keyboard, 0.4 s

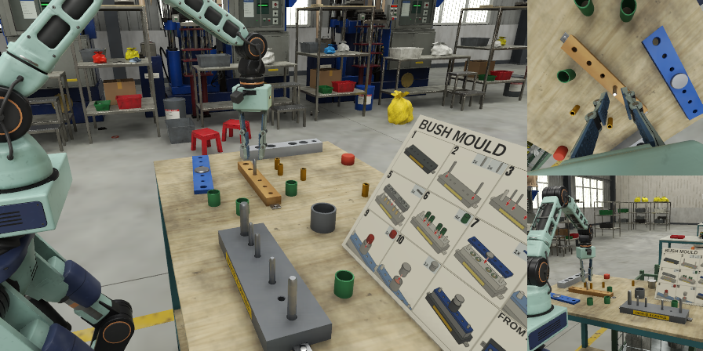R -31 335 1001, 1 100 1, -98 1 20, 30. Base. Camera 431, 0 38 93, 100 1 0

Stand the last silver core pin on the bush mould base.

> d1 f22 s1
